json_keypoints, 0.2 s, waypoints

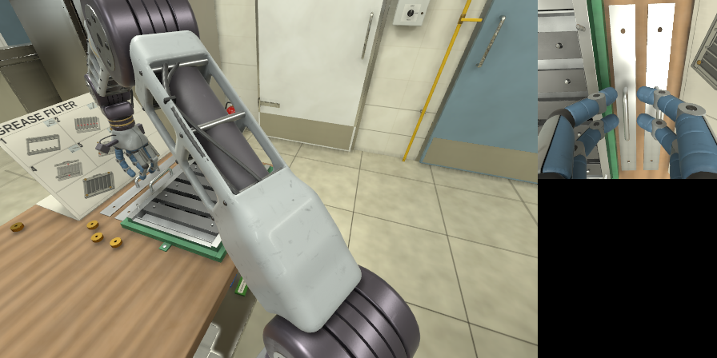R 974 -57 91, 0 0 -100, 93 36 0, 21, tips 18 -19 146, 18 19 147, -18 19 147, -18 -19 147. Base. Camera 277 126 535, 53 -58 -62, -74 -67 0
{"arm": {"points": [974.5, -57.4, 211.1, 954.7, -64.7, 91.2, 993.4, -49.7, 91.1], "thumb": [18.5, -18.5, 146.2], "index": [18.4, 19.0, 146.6], "middle": [-18.4, 19.2, 146.6], "ring": [-18.4, -18.8, 146.6]}, "base": [0.0, 0.0, 0.000]}

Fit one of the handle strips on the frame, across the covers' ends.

{"arm": {"points": [987.4, -95.5, 193.1, 967.9, -102.9, 73.1, 1006.4, -87.7, 73.1], "thumb": [18.5, -18.8, 146.4], "index": [18.4, 19.3, 146.7], "middle": [-18.4, 19.5, 146.3], "ring": [-18.4, -19.1, 146.5]}, "base": [0.0, -0.1, 0.000]}
